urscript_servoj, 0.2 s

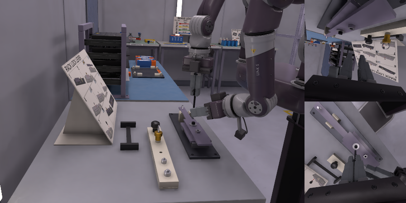R joints -31 13 27 109 0 31 -27, 343 -18 174, -1 -1 -100, -85 53 1, 6. L joints 12 19 66 109 -63 -72 -14, 354 60 129, 51 -76 -41, 83 56 1, 18. Torso joints 800. Base. Camera 603 834 419, -12 -94 -31, -99 11 5
servoj([-0.5450, 0.2351, 0.4750, 1.9066, -0.0006, 0.5377, -0.4632]) # right
rq_move(240) # right
servoj([0.2157, 0.3322, 1.1554, 1.8944, -1.1040, -1.2534, -0.2435]) # left
rq_move(206) # left
set_torso([0.800])
set_base([0.000, 0.000, 0.0000])

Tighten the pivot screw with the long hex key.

servoj([-0.5488, 0.2398, 0.4980, 1.9204, 0.0067, 0.4885, -0.5412]) # right
rq_move(255) # right
servoj([0.2149, 0.3321, 1.1553, 1.8947, -1.1032, -1.2533, -0.2434]) # left
